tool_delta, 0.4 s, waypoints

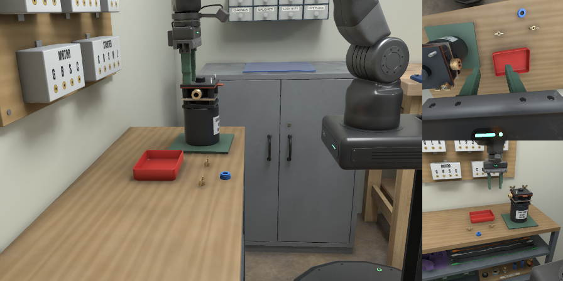R -57 153 1011, 0 100 -1, -15 -1 -99, 44. Camera 370, -1 30 96, 100 3 0

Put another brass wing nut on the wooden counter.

R473420468501500500500
